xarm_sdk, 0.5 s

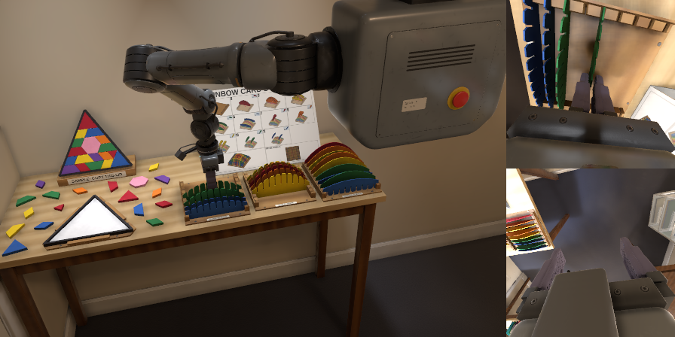R 465 -437 411, 0 0 -100, 0 -100 0, 94. L 403 397 56, 0 0 -100, 100 -1 0, 10. Base. Camera -777 506 840, 83 -18 -53, -23 -97 -4
right.set_servo_cartesian([465.1, -437.2, 411.3, 180.0, 0.0, 0.0])
right.set_gripper_position(850)
left.set_servo_cartesian([403.4, 396.6, 56.0, 180.0, 0.1, 89.4])
left.set_gripper_position(93)
base.move(0.0, 0.0, 0.0)

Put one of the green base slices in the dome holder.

right.set_servo_cartesian([465.4, -437.1, 411.1, 180.0, 0.0, 0.0])
left.set_servo_cartesian([403.4, 396.6, 57.0, 180.1, 0.1, 89.4])
left.set_gripper_position(3)
base.move(-0.1, 0.2, 0.0)
